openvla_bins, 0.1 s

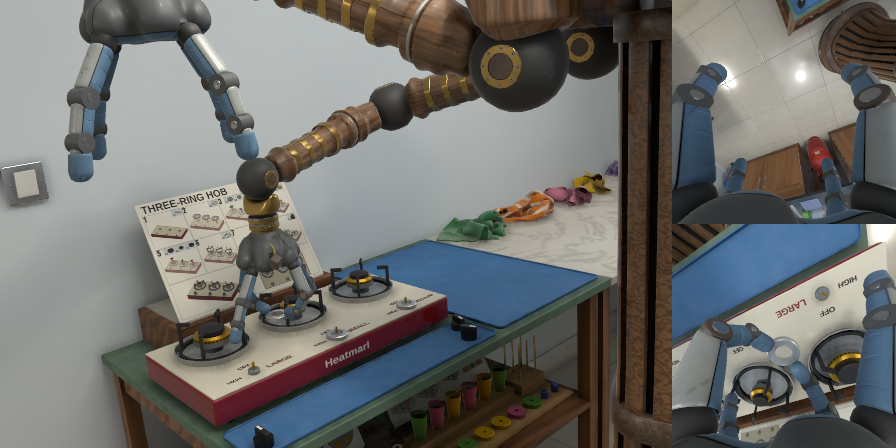R -121 183 1367, 11 96 26, -85 -4 52, 39, tips 0 -32 163, 132 0 168, 0 27 163, -132 0 168. L -183 -85 718, 10 96 25, 51 -27 82, 195, tips 0 110 179, 110 0 179, 0 -110 179, -110 0 179. Base. Camera 661, -10 -96 -25

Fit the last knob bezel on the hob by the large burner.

120 139 114 128 128 128 31 128 128 128 128 128 128 128 128 128 128 128 128 128 128 128 128 128 128 255 128 128 128 128 128 128 128 128 128 128 128 128 128 128 128
